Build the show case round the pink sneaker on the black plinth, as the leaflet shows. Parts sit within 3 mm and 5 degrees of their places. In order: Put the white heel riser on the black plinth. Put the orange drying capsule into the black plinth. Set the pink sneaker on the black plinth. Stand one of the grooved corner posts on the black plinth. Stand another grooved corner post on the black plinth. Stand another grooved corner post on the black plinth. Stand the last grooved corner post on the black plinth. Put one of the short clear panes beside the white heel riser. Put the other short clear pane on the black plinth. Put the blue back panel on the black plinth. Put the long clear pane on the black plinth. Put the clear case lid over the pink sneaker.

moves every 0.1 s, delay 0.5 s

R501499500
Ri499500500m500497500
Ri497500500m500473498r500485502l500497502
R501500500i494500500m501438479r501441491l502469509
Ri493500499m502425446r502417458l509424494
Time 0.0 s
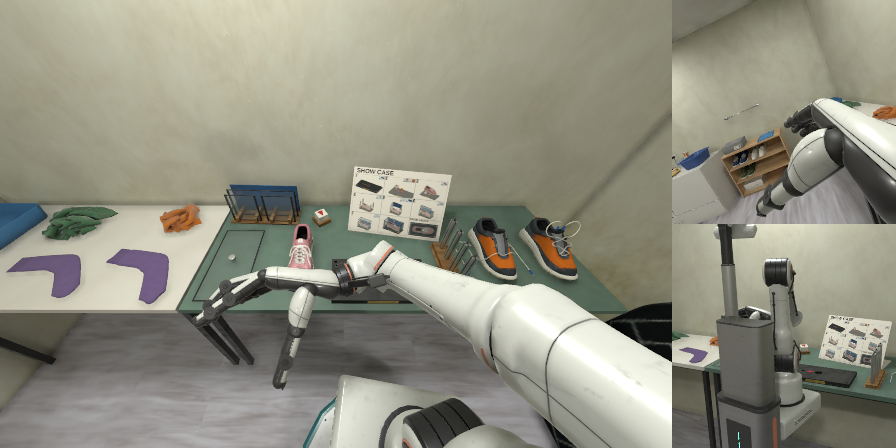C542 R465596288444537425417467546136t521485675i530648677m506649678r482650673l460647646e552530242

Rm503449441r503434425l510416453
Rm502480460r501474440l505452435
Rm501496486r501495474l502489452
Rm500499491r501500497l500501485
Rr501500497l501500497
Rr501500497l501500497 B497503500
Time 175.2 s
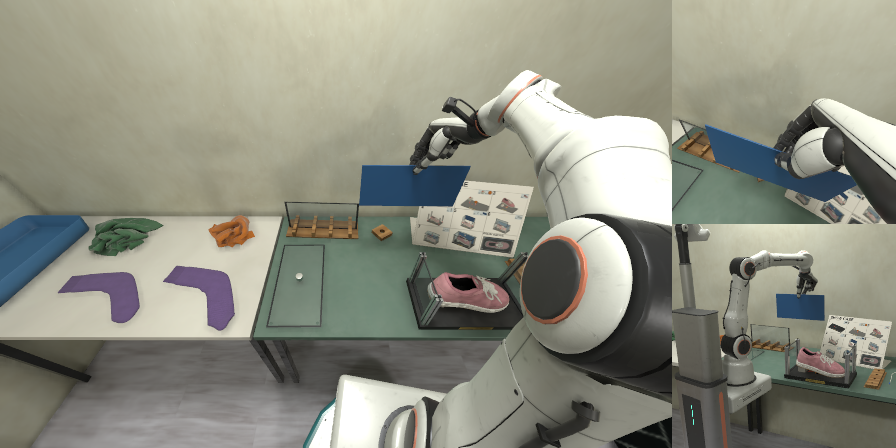C542 R568580407465593511507491599000t520559676i531576678m507577677r486561579l469560572e553530272

R546511469498500499500
R544513470
R541515473
R536518476
R525520483
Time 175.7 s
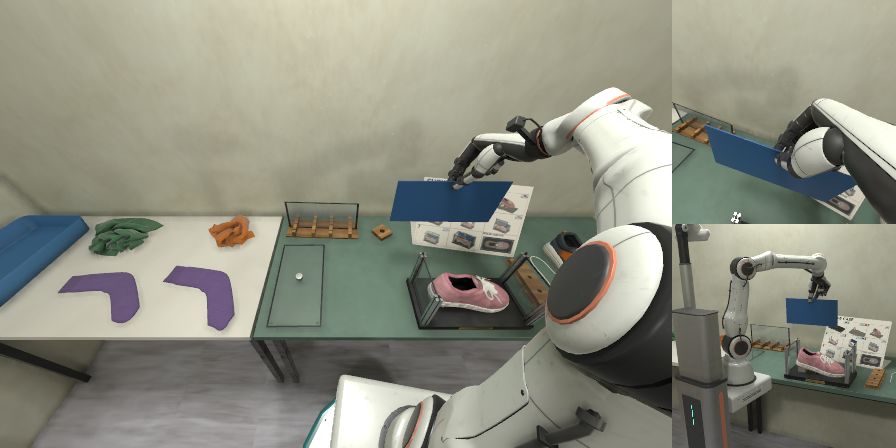C542 R593584391465593510506491599000t520559676i531576678m507577677r486561579l469560572e556529268

R515520489
R507516495499499500500
R502511498
hold
hold
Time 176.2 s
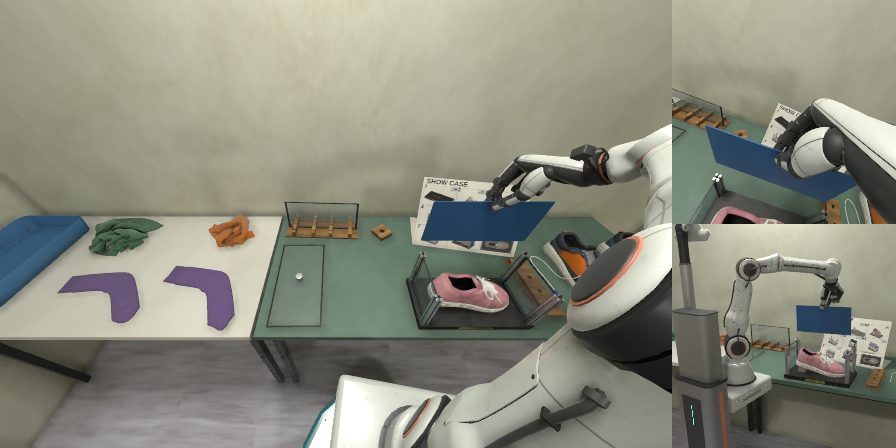C542 R615591376466593510507492599000t520559676i531576678m507577677r486561579l469560572e562530269

R499499499
hold
hold
hold
R499499499
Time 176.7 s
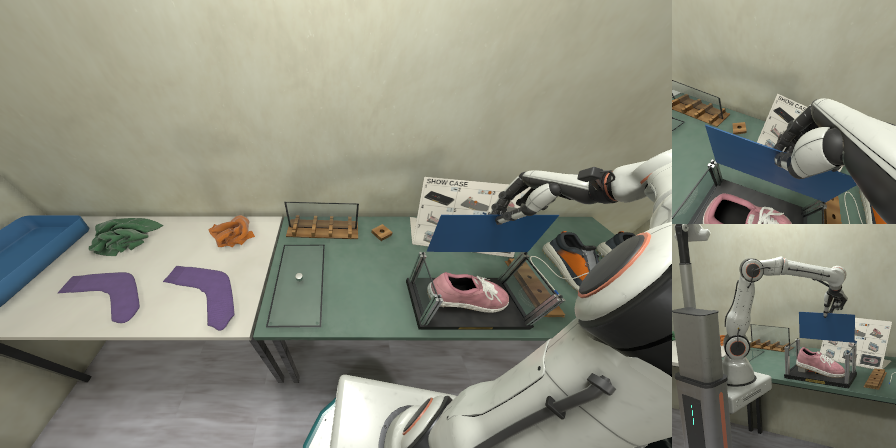C542 R620599373465593508506493600000t520559676i531576678m507577677r486561579l469560572e565531271

R498499500
Rt505535484
hold
hold
R499501497
R499503496501499501500
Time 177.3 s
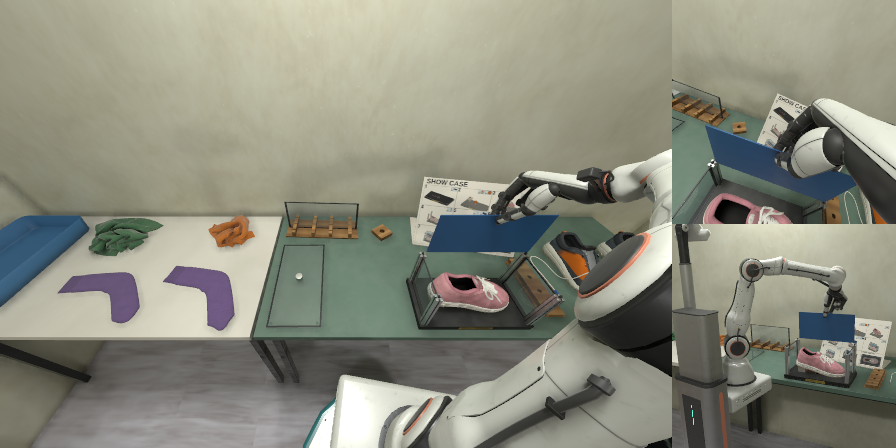C542 R619599373465593508506493600000t520559676i531576678m507577677r486561579l469560572e564531271

R499502497
hold
hold
R499500500
R498502500
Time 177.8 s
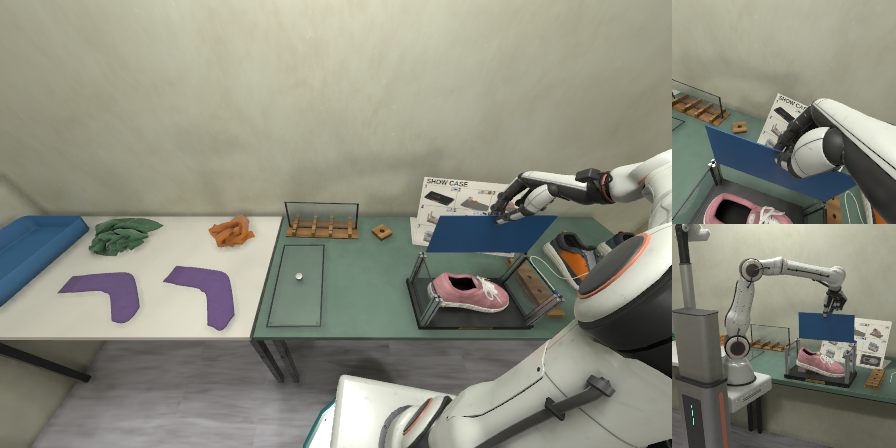C542 R619599373465593508505493600000t520559676i531576678m507577677r486561579l469560572e564531270

R499503499
R499503499
R500503499
R499503499
R500503499
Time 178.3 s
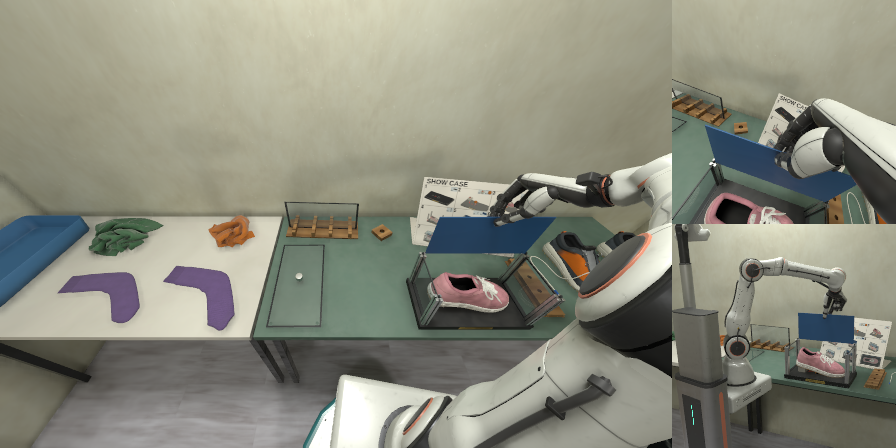C542 R619600373464593509505492600000t520559676i531576678m507577677r486561579l469560572e564531270

R499502499
hold
hold
R500499500
hold
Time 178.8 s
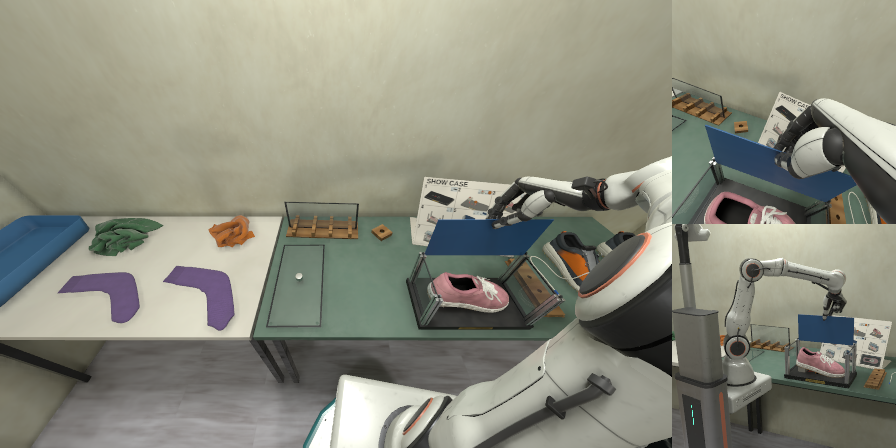C542 R619603373464593509505492600000t520559676i531576678m507577677r486561579l469560572e565531271

R500500499
R499504499
R500510499
R500518499
R500523498
R500525498
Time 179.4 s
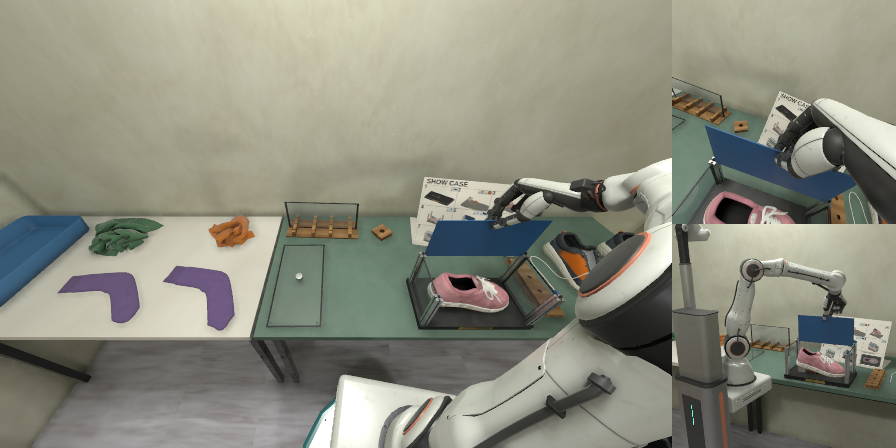C542 R619603373464593509505492600000t520559676i531576678m507577677r486561579l469560572e565531271

R501525498
R500525499
R499525499
R499525499
R499525499t504535484i498479491
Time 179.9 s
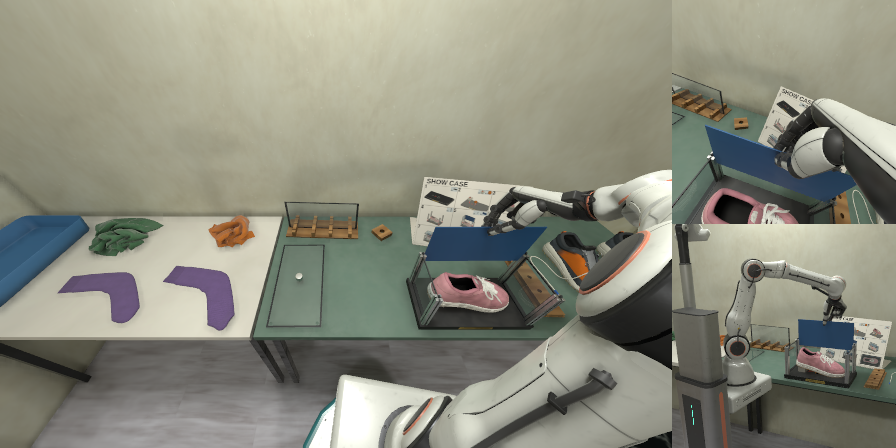C542 R619611373464593509505492600000t520559676i531576678m507577677r486561579l469560572e566532272

R500524499
R500525499
R499523499
R499520499
R499514499500500500500
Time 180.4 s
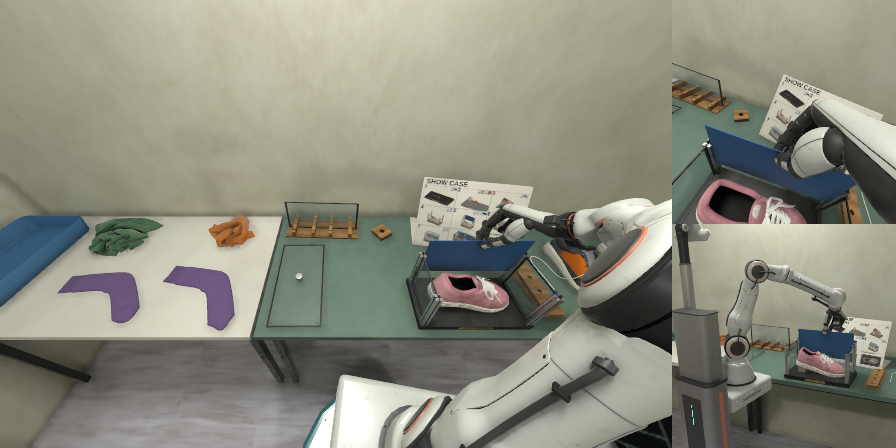C542 R619626373464593509504492600000t520559676i531576678m507577677r486561579l469560572e570533274

R499508499
R499503499
hold
hold
Rt501518493i497490496m500491496
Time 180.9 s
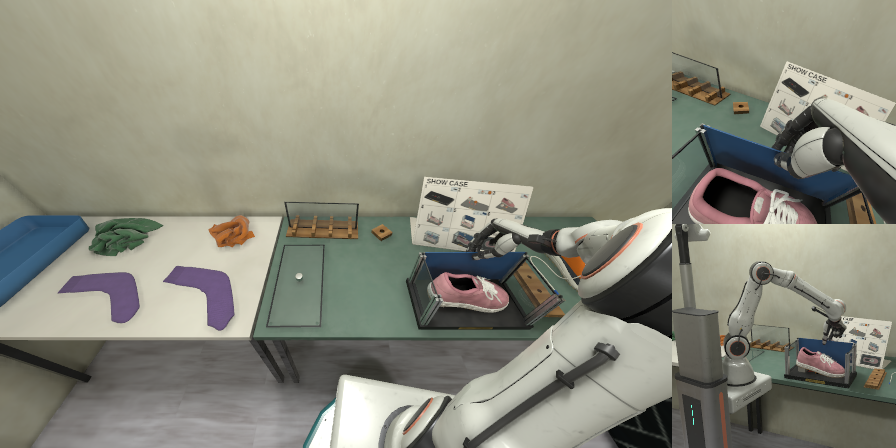C542 R619639373464593509505492600000t521558676i535575678m507577677r486561579l469560572e574535278

Rt500499500i500499500m500499500
Ri500501500m500501500
Rt500499500i500502500m500502500
Rt500499500i500502500m500502500
Rt500498500i500502500m500502500
Rt500492500i500509500m500508500r500498505l501498505
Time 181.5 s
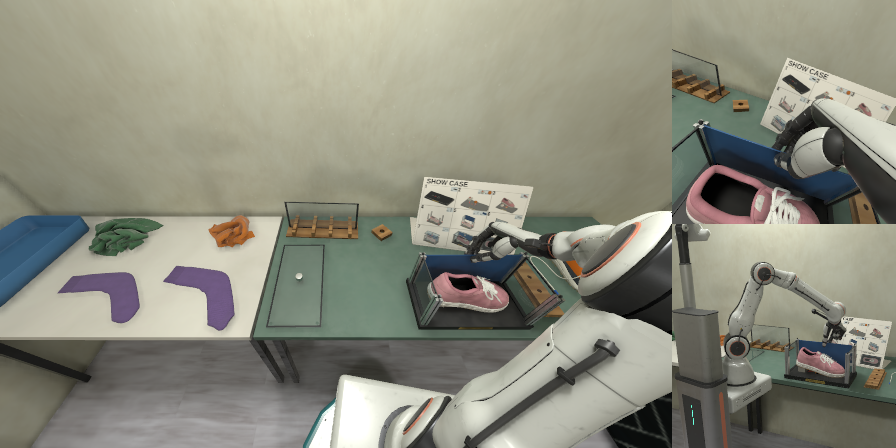C542 R619641373464593509505492600000t521558676i535576678m507577677r486561579l469560572e574535278

Rt501493500i499507500m501507500l500498504
Ri499504500m501503500r500496506l501497508
Rr500498507l500500505
Rr500499506l500501504
Rr500501505l500500502
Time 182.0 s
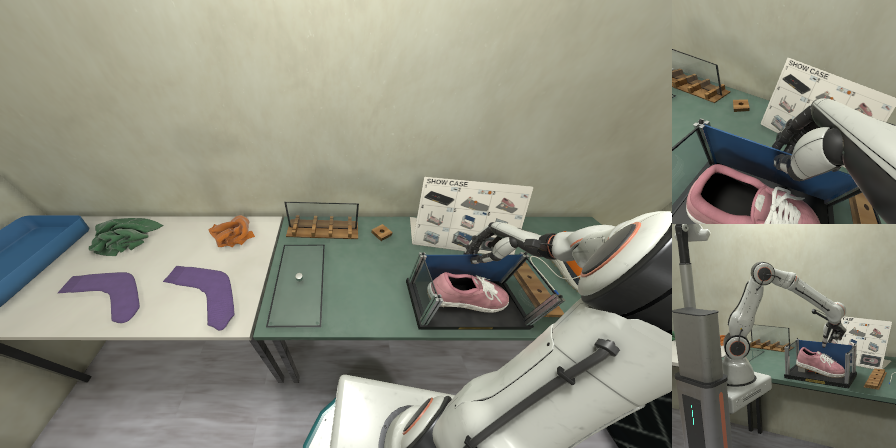C542 R619642373464593509505492600004t520554677i535579678m507580678r486561579l469560572e575536278

Rr500500503l500500502
Rr500500503l501499502
hold
R500496499t500499500i500501500m501501500l501499501
R500491499l501499501
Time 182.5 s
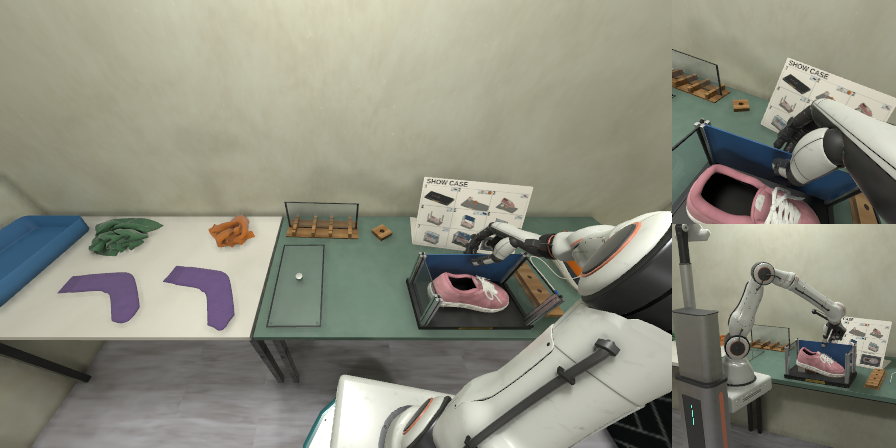C542 R619642373464593509505492600016t521548677i534585678m508585678r486557590l469558581e575536278

R498484501m500501500
R494477503
R485475508
R474479515
R463485521500500501500
R457489524
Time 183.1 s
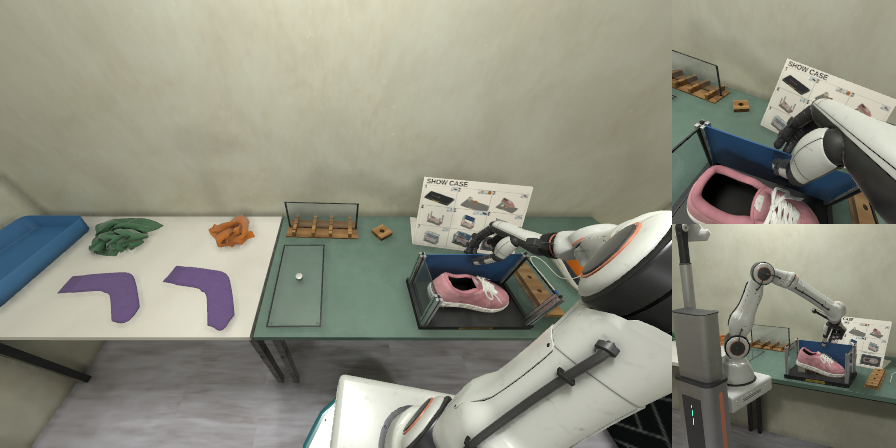C542 R619640373464593509505492600017t521547677i534586678m509586678r486557594l470556584e574535278

R454491526500500501500
R453492527
R454494527501500502500
R453495526
R453496527501501502500
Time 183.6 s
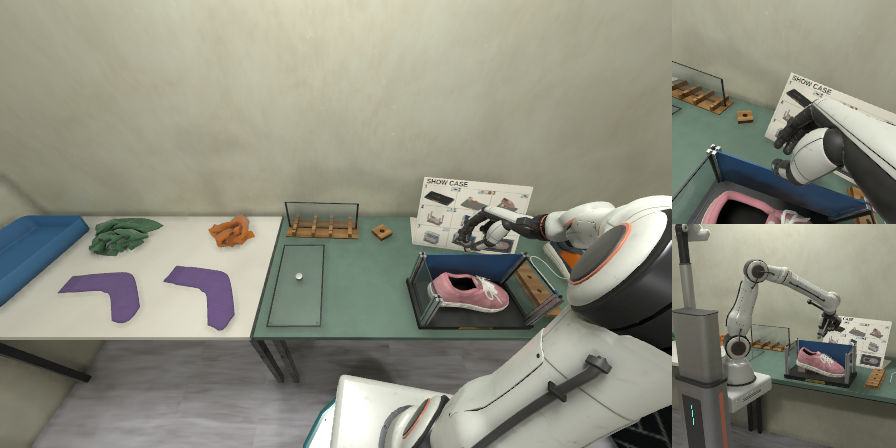C542 R608629379463593509505493600018t521547677i534586678m509586678r486557594l470556584e567532275

R453497527
R453497527501501502500
R453497527
R454497527501500502500
R454497527
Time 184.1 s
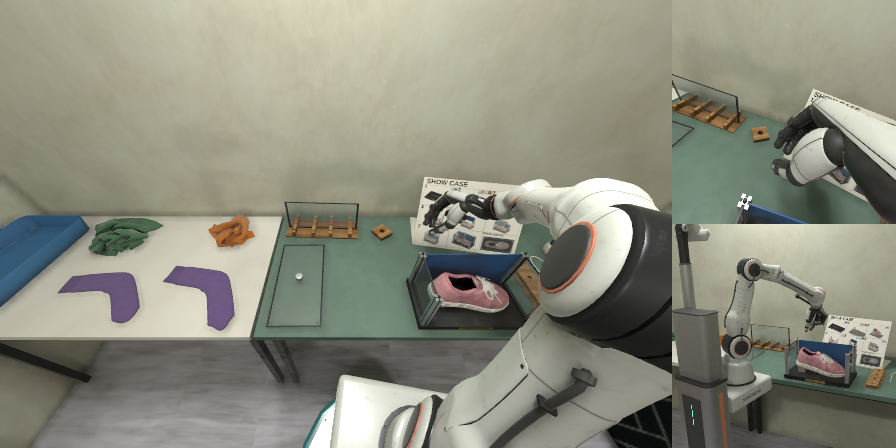C542 R583626394461592508505494600018t521547677i534586678m509586678r486557594l470556584e559531276

R454498527502501502500
R453497527502501502500
R454498527
R454498527501501502500
R453499527
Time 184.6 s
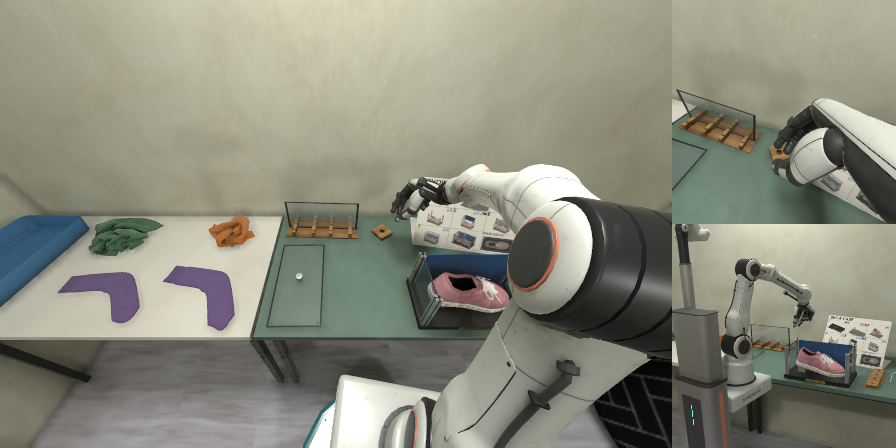C542 R557625409459591507505494600018t521547677i534586678m509586678r486557594l470556584e555532280

R454499527501501502500
R453499527
R454500527502500502500
R454502527502500502500
R454504527
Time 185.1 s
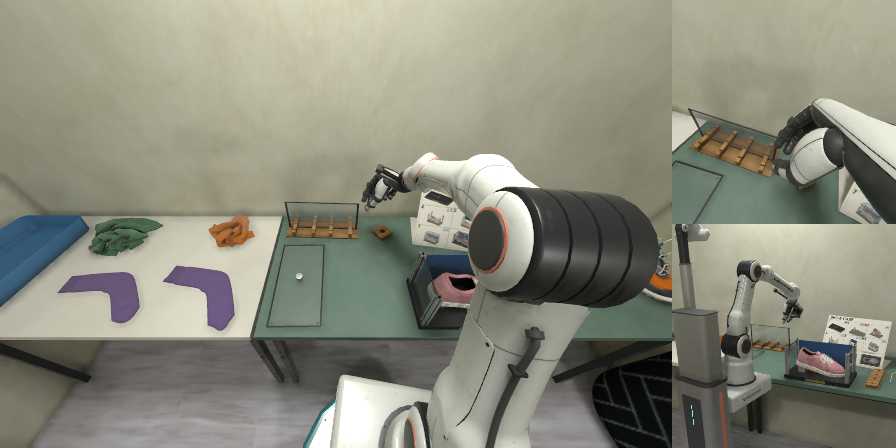C542 R532624425457590508506494600018t521547677i534586678m509586678r486557594l470556584e551535290

R457507525501501502500
R464510521
R475515515
R487518508
R495518503
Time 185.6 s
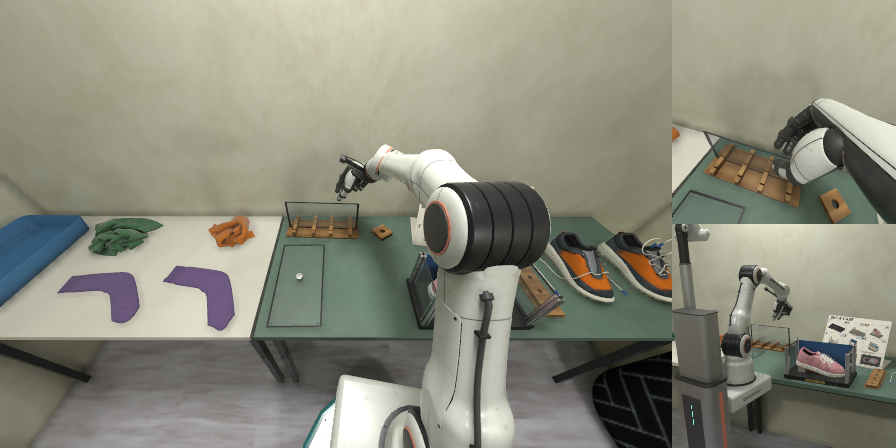C542 R506625440455589508506495600018t521547677i534586678m509586678r486557594l470556584e544541302

R500514501
R502508500
hold
hold
hold
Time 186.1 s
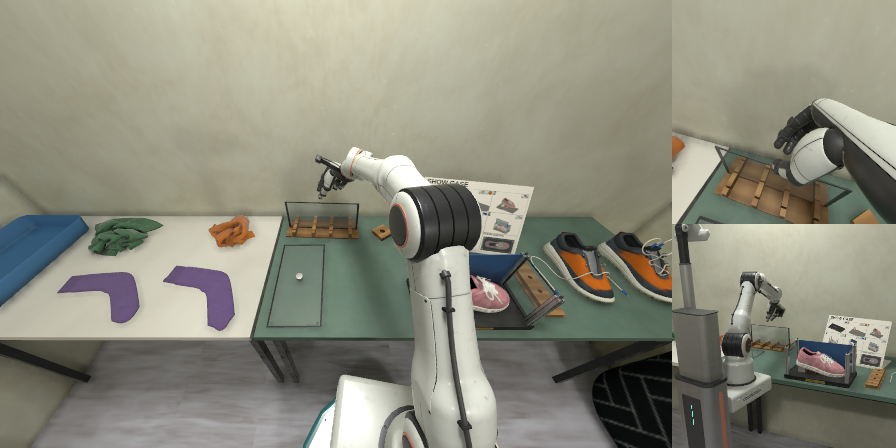C542 R489632450454589508507495600018t521547677i534586678m509586678r486557594l470556584e538549313

hold
hold
R502499498
hold
hold
hold
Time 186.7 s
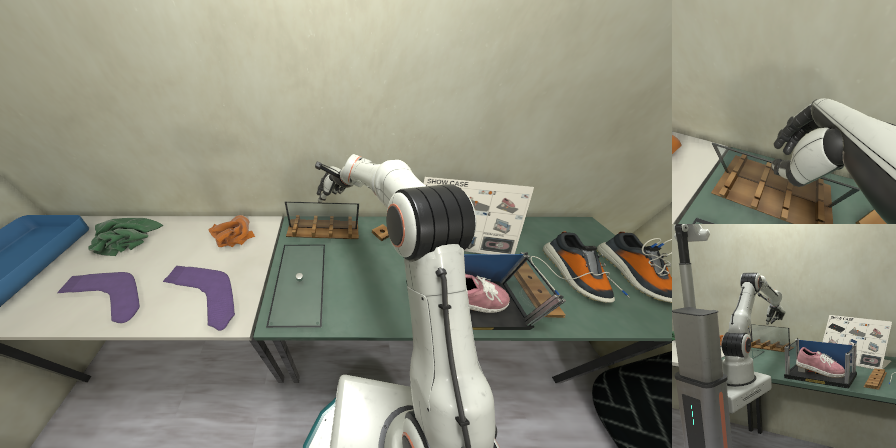C542 R489636450454588509507494600018t521547677i534586678m509586678r486557594l470556584e537551314

R502502498
R502507497
R502512496
R502515497500500500500
R502515498
R502514498
R501510498
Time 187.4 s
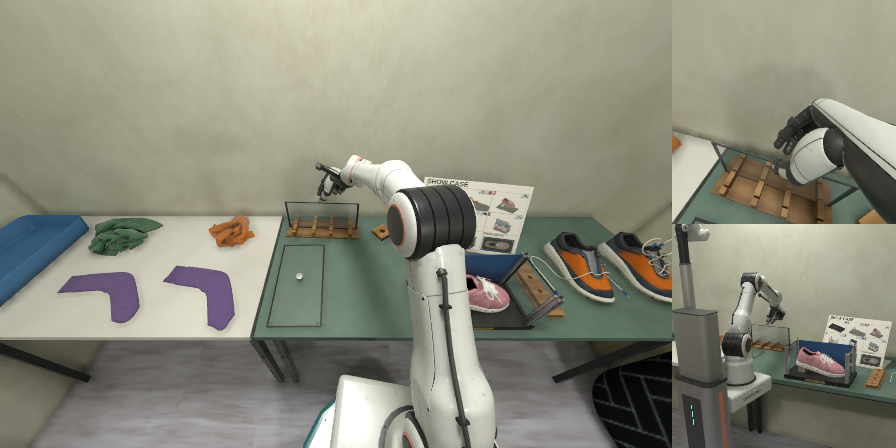C542 R489637450454588509507494600018t521547677i534586678m509586678r486557594l470556584e537550314

R501506499
hold
hold
Rt500503500i500496500m500498500
Rt500505500i500494500m500495500
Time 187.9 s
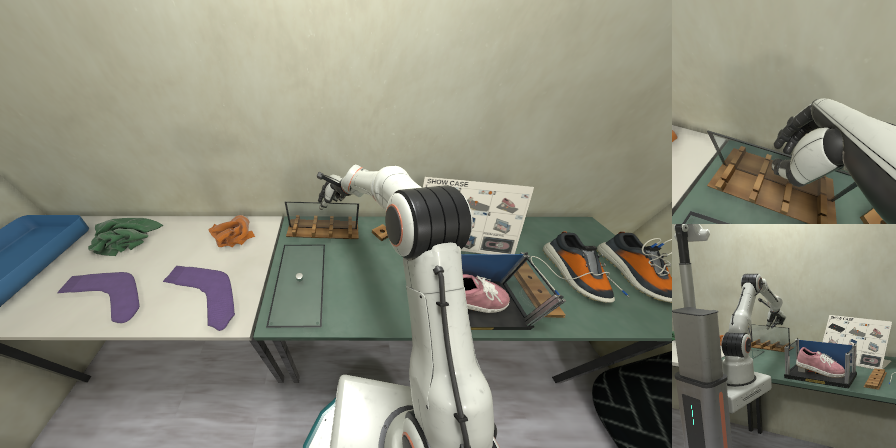C542 R490645449454588508507494600018t521547677i534586678m509586678r486557594l470556584e537552316

Ri500494499
Rt500504500i500493499m500495500
Rt500504500m500495500
Rt500504500i500496500m500495500
Rt500504500i499496500m500495500
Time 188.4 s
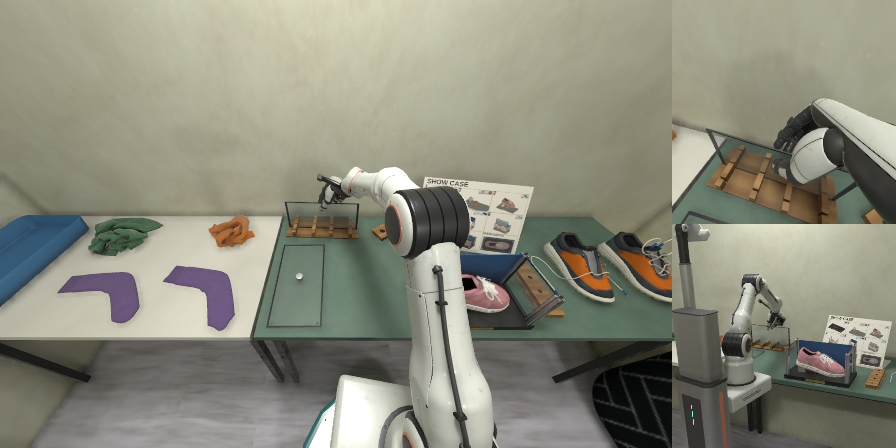C542 R490646449454588509507494600014t521549677i534584679m509585678r486557594l470556584e537553316

Rt500506498i499498499m500498499r500500499
Rt502520492i497492496m499492495r500501496l500500498
Rt504533486i496486494m499486492r500500496l500500496
Rt505535484i496483493m499484491r500500496l501501496
Ri496482492m499484491r500500496l501501496
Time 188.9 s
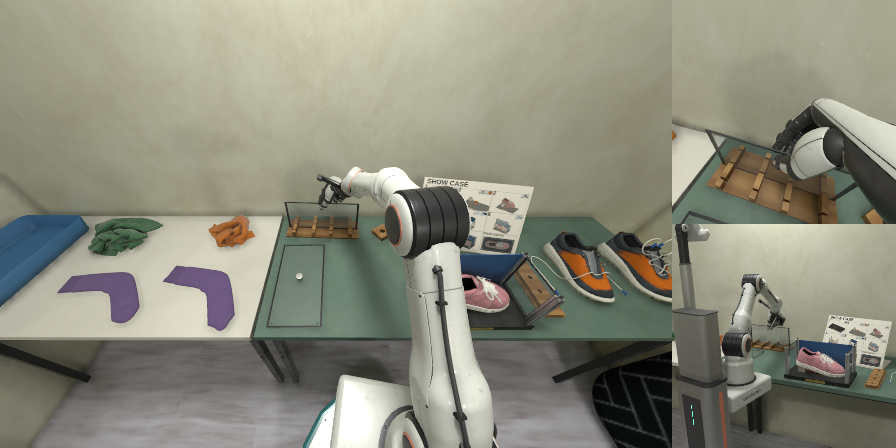C542 R490646449454588509507494600001t521554677i534576678m509577678r486557594l470556584e537552316

Rm498483491r500500496l501501497
Rt504534484r500501496l500501497
Rr500501496l500501497
hold
R501494498r499501496l500501497
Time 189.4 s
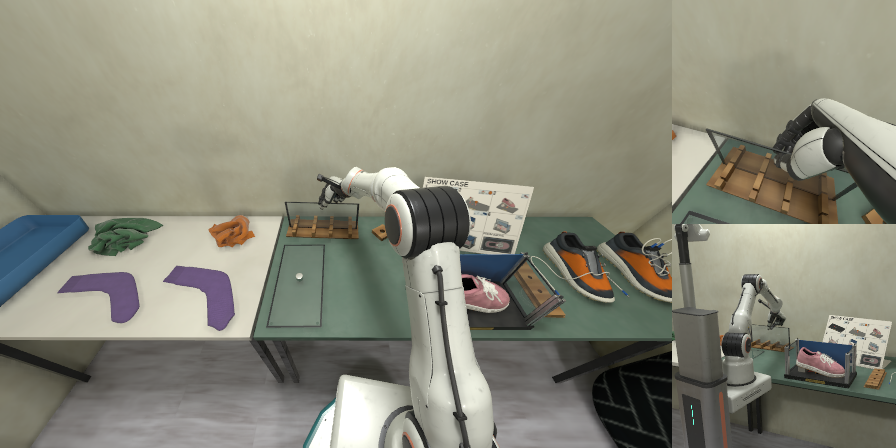C542 R490647449454588509507494600000t521558676i533575678m509576677r486557589l470557580e537553316

R501489498
R501483499
R501479499r500502498l500501499
R501478499
R501480498
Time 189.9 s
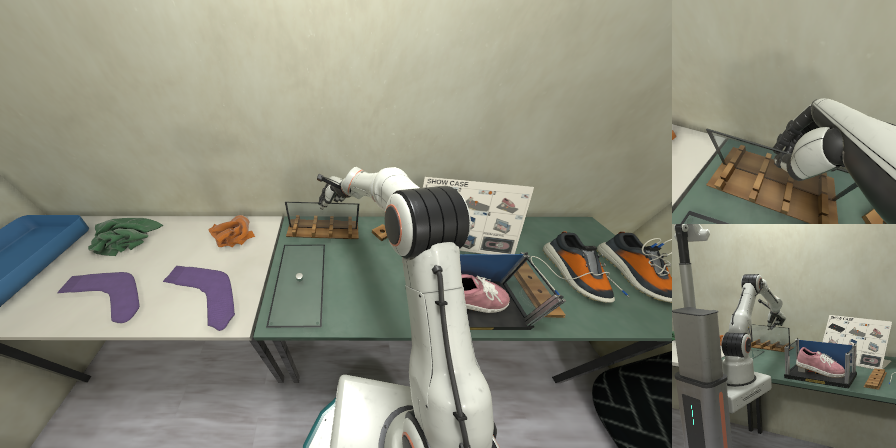C542 R490646449454588509507494600000t521558676i532575677m508576677r486558583l470558575e537553316

R501486498
R500490499
hold
R501497499
hold
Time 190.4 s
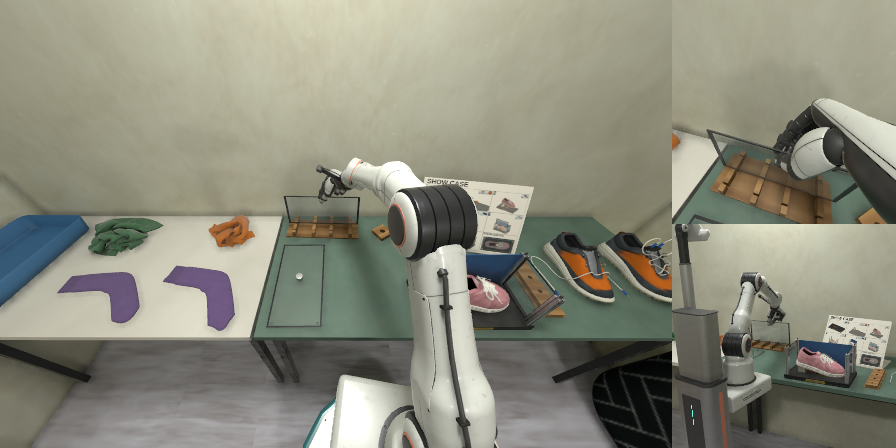C542 R490637449454588509507494600000t521558676i532575677m508576677r486560580l469560573e538550314

hold
R502491498
R504483496
R512473489
R521468481
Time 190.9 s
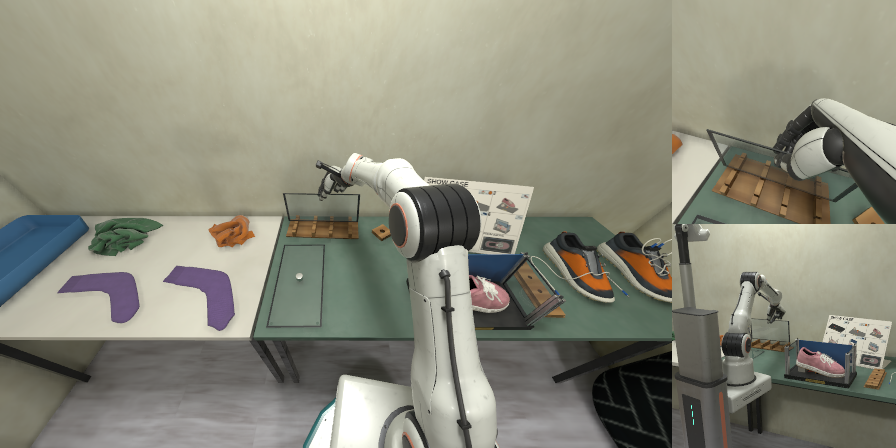C542 R490635449454588509507494600000t521558676i532575677m508576677r486560580l469560573e538549313

R530467474500499500500
R536471468
R540476465
R540479464
R541482463
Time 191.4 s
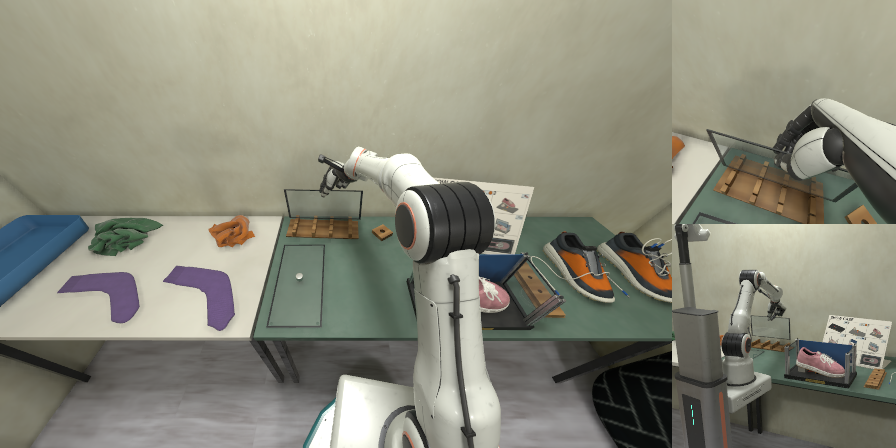C542 R493627446454588509508494600000t521558676i532575677m508576677r486560580l469560573e539546309

R542483463
R541484463
R542485463498498500500
R542487462
R542488462
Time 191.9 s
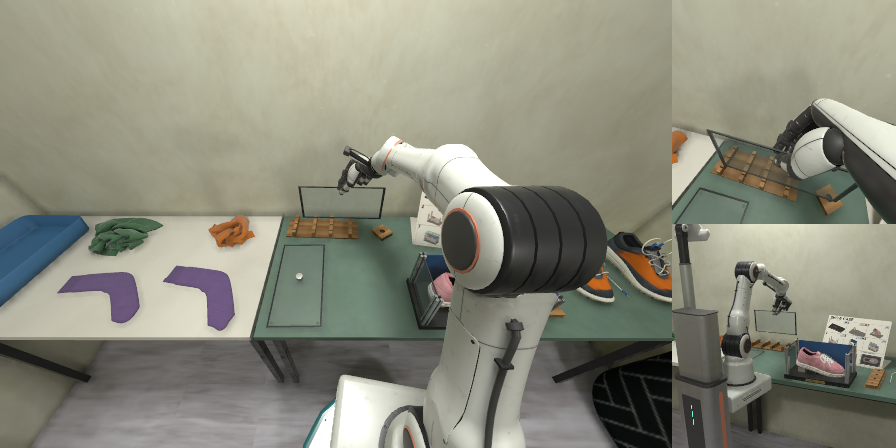C542 R513613429454588510507493599000t521558676i532575677m508576677r486560580l469560573e546535291

R542487462
R542487463t504534485m499484492r499501499
R542488462
R542488463499498500500
R542488463
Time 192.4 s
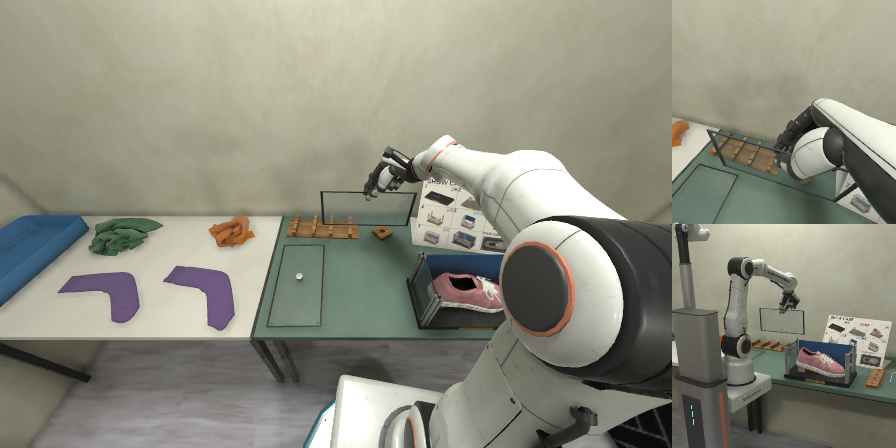C542 R535606409453588509507493600000t521558676i532575677m508576677r486560580l469560573e550530273

R542488463
R542488463
R542488463
R542488463
R542489463498498500500
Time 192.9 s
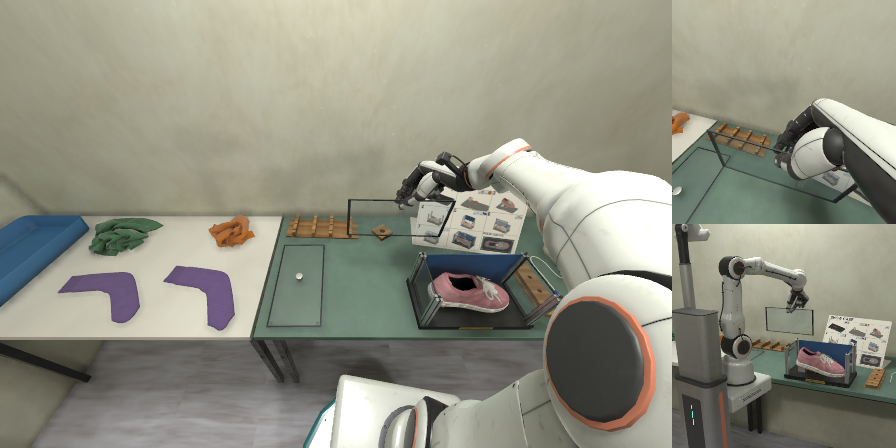C542 R557599390453588510506492600000t520558676i532575677m507575677r485561579l469560572e548528259

R541490464
R542491463
R542492463
R544494462
R543497463498498500500
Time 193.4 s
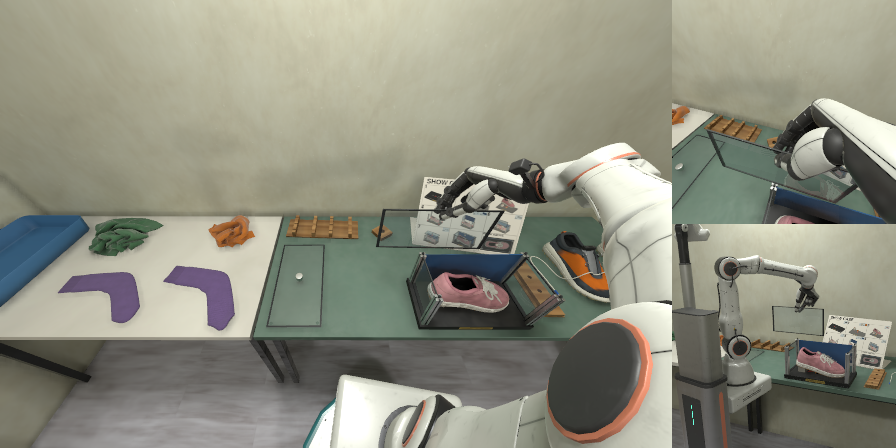C542 R580592370453588510506492600000t520558676i532575677m507575677r485561579l469560572e545528254

R542501464
R539507466t503533485
R533513470
R522519480
R512522489
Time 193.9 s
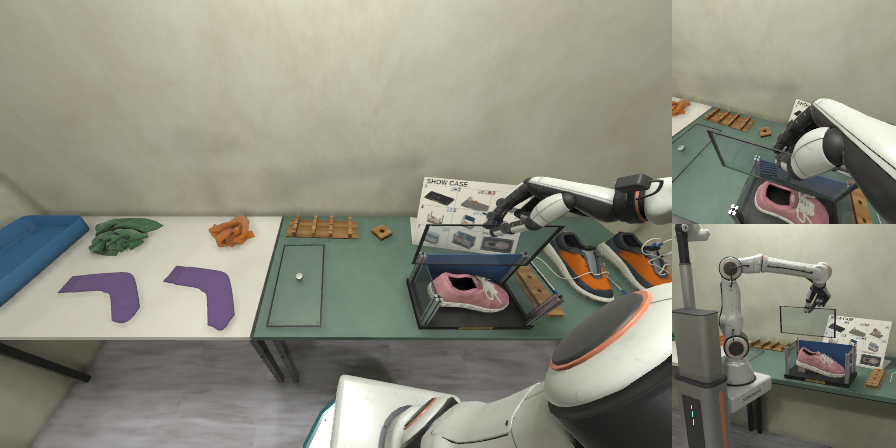C542 R603588350453588509505493600000t520558676i532575677m507575677r485561579l469560572e547528257

R504518496
R501512499
R500505500
hold
R499499500
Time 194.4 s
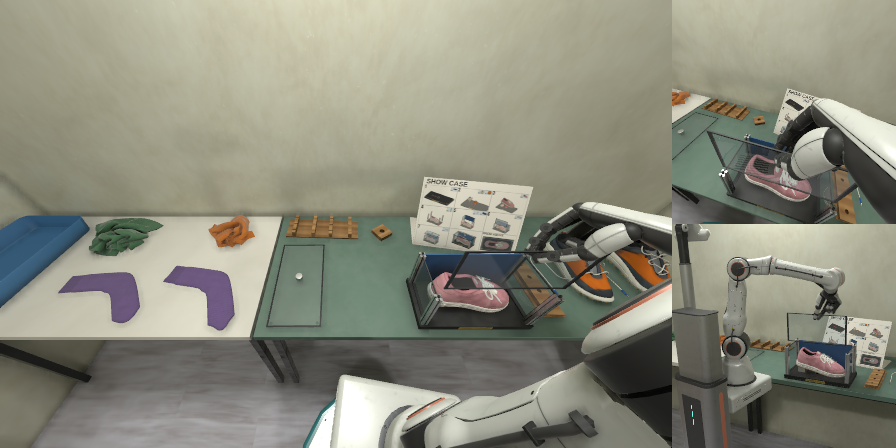C542 R619595335452588508504493600000t520557676i532575677m507575677r485561579l469560572e556529260

hold
hold
hold
R499499500
R498499500
hold
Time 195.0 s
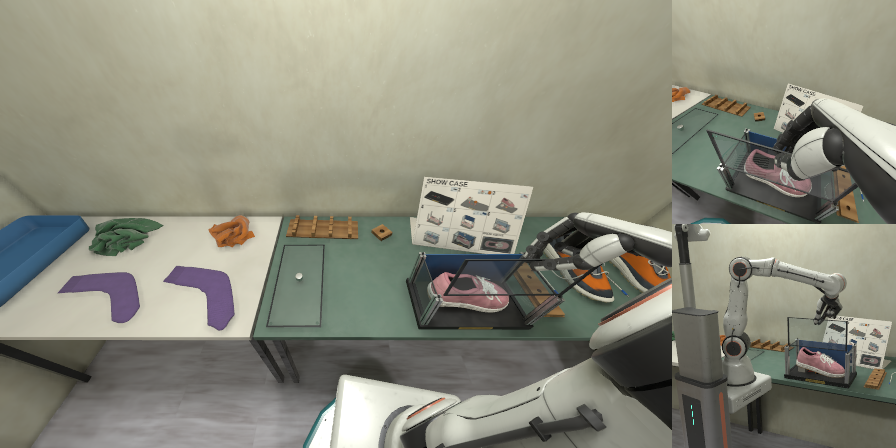C542 R620599334452588507504494600000t520557676i532575677m507575677r485561579l469560572e559529261

R499499500
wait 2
R499501500
R498504499
R498505499
R499504499
R499503500
R499503500
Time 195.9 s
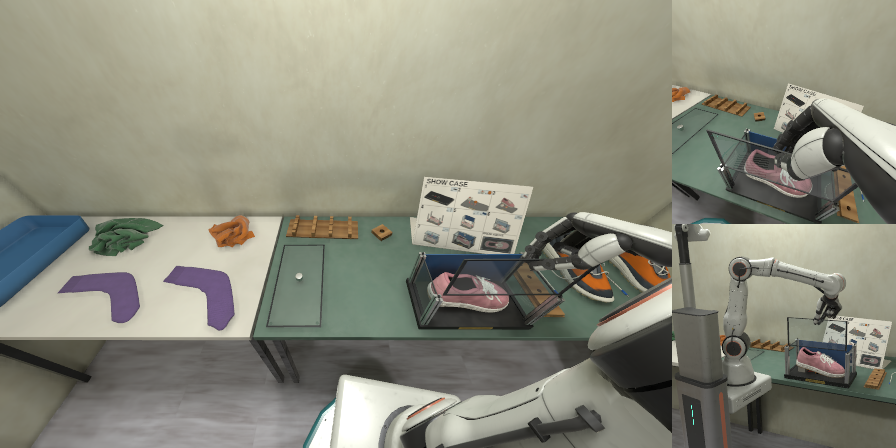C542 R620599335452588507504494600000t520557676i532575677m507575677r485561579l469560572e558529261

R500503500
R500503499
R499503499
R499503500
hold
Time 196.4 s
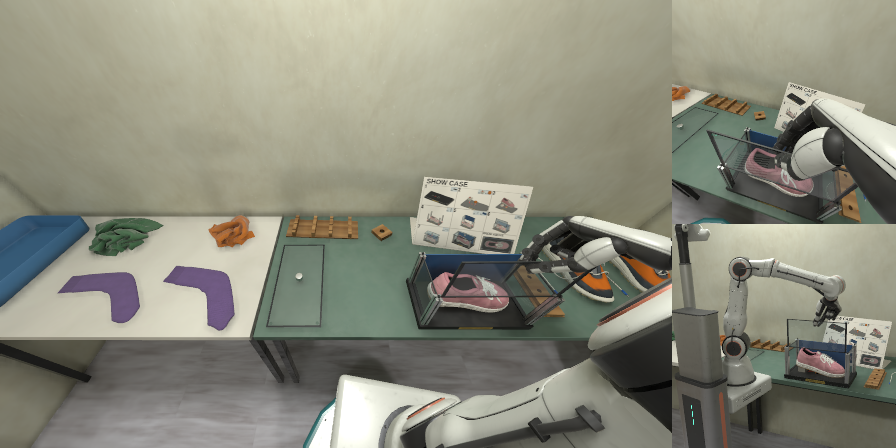C542 R619602335452588507504494600000t520557676i532575677m507575677r485561579l469560572e558529261

hold
hold
R500504499
R500511499
R500519499t502533485i497482492m501484491
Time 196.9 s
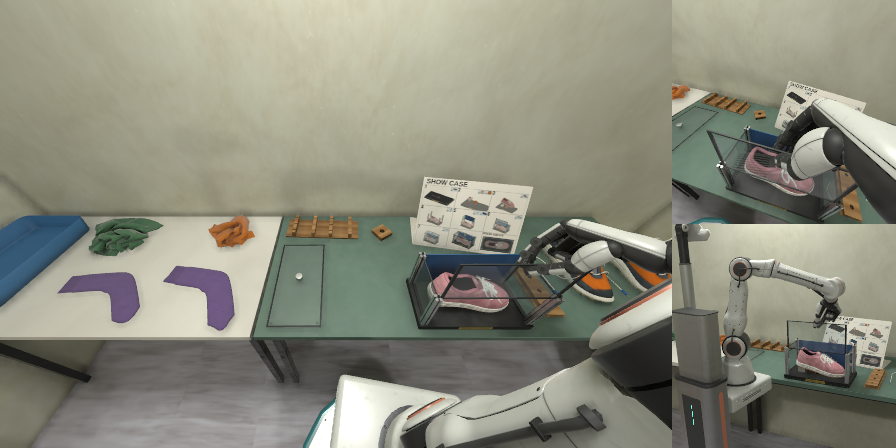C542 R619604335452588507504494600000t520557676i532575677m507575677r485561579l469560572e559529261

R499523500
R499526499
R500525500
R500525499501501500500
R499526499
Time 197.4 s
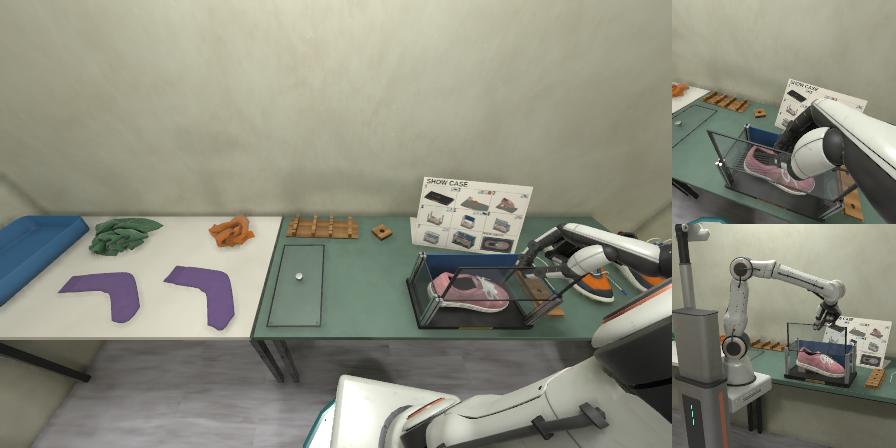C542 R619608334452588507504494600000t520557676i532575677m507575677r485561579l469560572e559529261

R499526499
R499525500
R499525500
R499524500
R500524499
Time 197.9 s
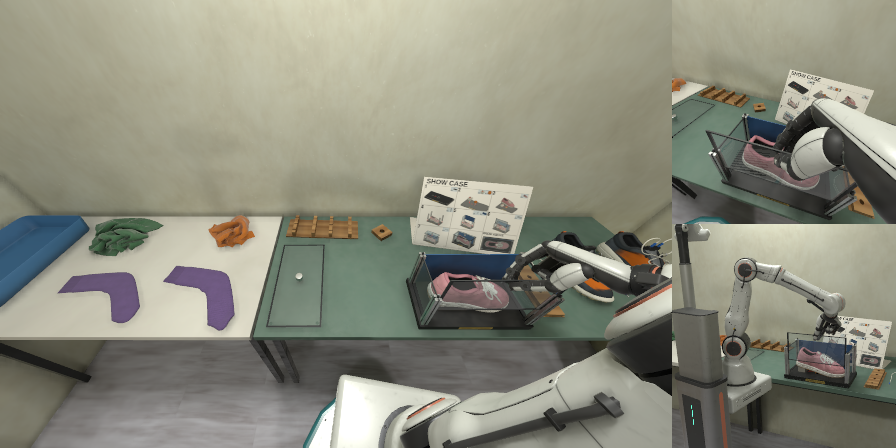C542 R619622334452587508504494600000t521557676i533575677m510575677r485561579l469560572e564530263

R500520499500500499500
R499514499
R499509500
hold
hold
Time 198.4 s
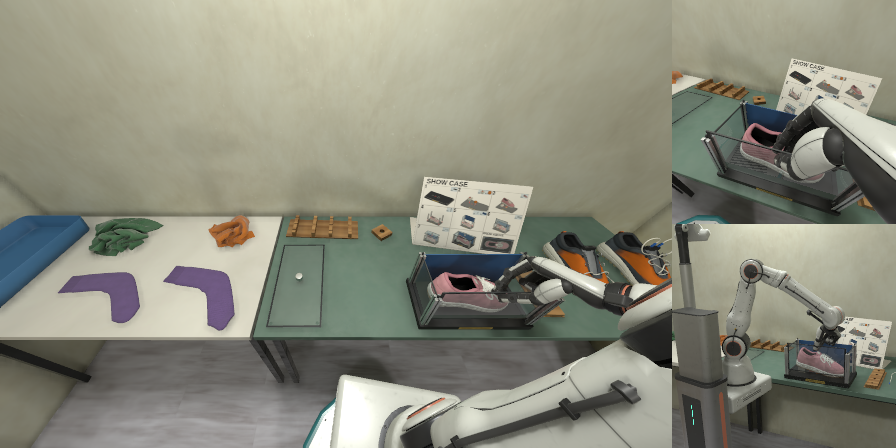C542 R619636335452587508504493600000t521557676i533575677m510575677r485561579l469560572e570532265

hold
R499501500t501525490i497487495m498488494
Rt500509497i499495498m499496498
Rt500499500i500501500m501500500
Rt500499500i500501500m501501500
